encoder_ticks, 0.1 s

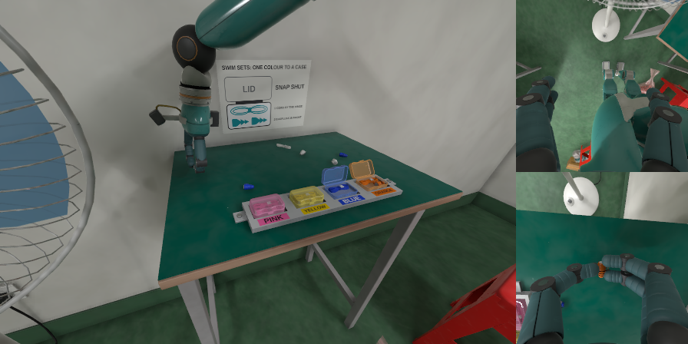R joints 94 58 -102 84 102 -53 60, 541 -230 31, 8 12 -99, 94 -34 3, 4, tips 0 -12 130, 12 8 131, -12 10 131. L joints 152 79 -109 138 -50 76 -15, 259 170 317, 0 0 -100, 0 -100 0, 126, tips 0 75 145, 12 -74 147, -12 -74 147. Torso joints 473. Base. Head -45 31. Camera 172 -63 248, 61 -61 -51, -71 -71 0
3116,2711,886,3005,3214,1441,2732,4,0,-12,130,12,8,131,-12,10,131,3779,2951,810,3615,1485,2910,1879,126,0,75,145,12,-74,147,-12,-74,147,473,0,0,2048,1536,2400

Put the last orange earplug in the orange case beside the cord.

3130,2787,881,3100,3195,1434,2754,1,0,-11,129,12,7,130,-12,8,130,3780,2950,810,3615,1485,2910,1879,126,0,75,145,12,-74,147,-12,-74,147,473,0,0,2048,1536,2400
